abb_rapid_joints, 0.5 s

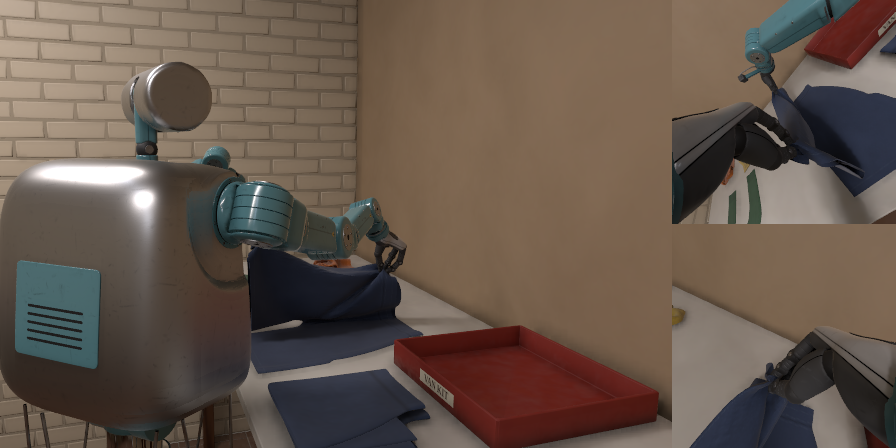R joints 75 -1 -8 33 -12 -62 64, 767 -225 170, 29 27 -92, 68 -74 0, 0, tips 15 29 124, 21 44 123, 4 44 124. L joints 79 23 -54 105 59 -90 18, 512 47 277, 9 9 -99, -68 74 0, 0, tips 19 -45 123, 22 -59 124, 3 -44 124. Torso joints 324. Base. Camera -742 -729 520, 91 40 -14, 40 -91 1
T_ROB_R: MoveAbsJ [74.9,-1.1,-7.9,32.9,-12.0,-62.3,63.5], vmax, fine, tool0;
T_ROB_R: g_MoveTo 0.0;
T_ROB_R: Set_thumb [14.8,29.3,124.3];
T_ROB_R: Set_index [21.2,44.0,123.5];
T_ROB_R: Set_middle [3.8,44.1,123.9];
T_ROB_L: MoveAbsJ [78.7,23.3,-53.7,105.0,58.8,-89.6,17.8], vmax, fine, tool0;
T_ROB_L: g_MoveTo 0.0;
T_ROB_L: Set_thumb [18.5,-44.6,122.7];
T_ROB_L: Set_index [22.4,-59.4,124.4];
T_ROB_L: Set_middle [3.0,-44.3,123.9];
Set_torso [323.6];
Set_base [0.0,0.0,0.0];

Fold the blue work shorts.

T_ROB_R: MoveAbsJ [65.0,1.2,-5.0,49.7,-8.4,-63.5,62.2], vmax, fine, tool0;
T_ROB_R: Set_thumb [18.6,60.6,112.1];
T_ROB_R: Set_index [18.0,28.2,114.9];
T_ROB_R: Set_middle [5.4,37.3,119.7];
T_ROB_L: MoveAbsJ [80.1,18.2,-60.1,113.4,50.3,-95.6,26.7], vmax, fine, tool0;
T_ROB_L: Set_thumb [18.4,-67.3,111.3];
T_ROB_L: Set_index [20.4,-42.7,117.4];
T_ROB_L: Set_middle [5.5,-37.9,120.0];
Set_base [0.1,0.1,0.0];
